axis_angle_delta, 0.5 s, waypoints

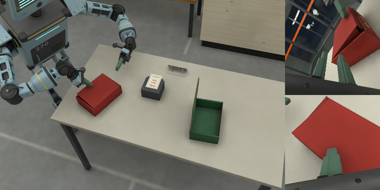R 510 5 111, 34 46 -82, 80 -60 0, 0. L 536 207 121, 39 -91 -12, -35 -2 -94, 23. Base. Camera 1629 -488 1445, -48 39 -78, 69 72 -7

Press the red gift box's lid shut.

right position: -0.4 0.0 -2.8; rotation: -0.20 0.70 0.68 0.1; gripper: 0.0
left position: -0.2 2.9 1.2; rotation: -0.66 0.57 -0.48 0.5
base: 0.0 0.0 0.0
